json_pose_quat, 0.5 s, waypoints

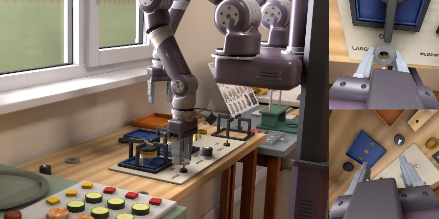R 494 -192 141, -1 0 -100, -61 -79 0, 65. L 217 177 49, -1 1 -100, -10 -99 -1, 43. Base. Camera -432 1540 514, 45 -87 -21, -88 -47 3
{"right": {"position": [0.494, -0.192, 0.141], "rotation": [0.001, -0.946, 0.325, 0.004], "gripper": 0.065}, "left": {"position": [0.217, 0.177, 0.049], "rotation": [0.003, -0.999, 0.051, 0.005], "gripper": 0.043}, "base": [0.000, 0.000, 0.000]}

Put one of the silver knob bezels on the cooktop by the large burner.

{"right": {"position": [0.494, -0.193, 0.141]}, "left": {"position": [0.213, 0.176, 0.037], "rotation": [0.002, -0.999, 0.051, 0.004], "gripper": 0.033}}
